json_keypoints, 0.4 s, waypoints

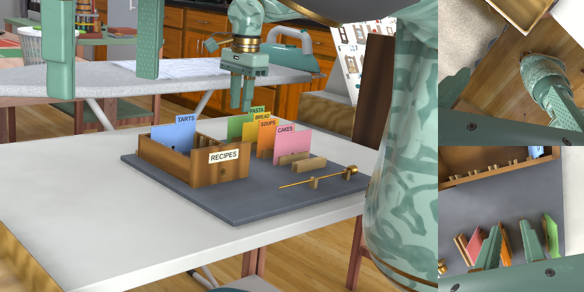R 511 -349 133, 0 0 -100, 90 -43 0, 28. L 324 398 320, 0 0 -100, 0 -100 0, 110. Base. Camera 39 786 407, 40 -87 -29, -90 -43 7
{"right": {"points": [511.4, -348.6, 252.9, 489.5, -338.4, 133.0, 532.5, -359.0, 132.9]}, "left": {"points": [324.3, 398.2, 440.5, 324.3, 332.9, 320.6, 324.1, 462.9, 320.4]}, "base": [0.0, 0.0, 0.000]}

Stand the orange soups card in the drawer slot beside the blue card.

{"right": {"points": [440.0, -414.2, 242.0, 418.2, -403.8, 122.1, 461.1, -424.8, 122.0]}, "left": {"points": [324.1, 398.0, 440.5, 324.2, 333.0, 320.6, 324.0, 463.0, 320.5]}}
